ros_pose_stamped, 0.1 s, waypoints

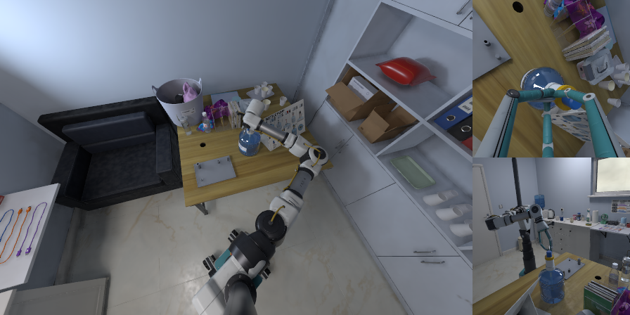R 565 -632 323, 39 -24 -89, -3 -97 25, 1, tips 0 2 197, -2 9 198, -7 -6 197. Base. Head -43 57. Camera 55 -60 1126, 39 -36 -85, -68 -73 0
pose: {position: {x: 0.5647, y: -0.6316, z: 0.3232}, orientation: {x: 0.972, y: 0.012, z: 0.198, w: 0.125}}
gripper: {position: 0.0014}
thumb: {thumb_x: 0.0000, thumb_y: 0.0021, thumb_z: 0.1965}
index: {index_x: -0.0025, index_y: 0.0092, index_z: 0.1981}
middle: {middle_x: -0.0074, middle_y: -0.0061, middle_z: 0.1968}
base: {forward: 0.0000, left: 0.0000, turn_left: 0.000}
head: {pan: -0.750, tilt: 1.001}

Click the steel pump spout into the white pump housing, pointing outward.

pose: {position: {x: 0.5622, y: -0.6310, z: 0.3244}, orientation: {x: 0.973, y: 0.011, z: 0.194, w: 0.123}}
gripper: {position: 0.0078}
thumb: {thumb_x: 0.0000, thumb_y: 0.0052, thumb_z: 0.1956}
index: {index_x: -0.0094, index_y: -0.0009, index_z: 0.1931}
middle: {middle_x: 0.0037, middle_y: -0.0070, middle_z: 0.1938}
base: {forward: -0.0004, left: -0.0002, turn_left: 0.000}
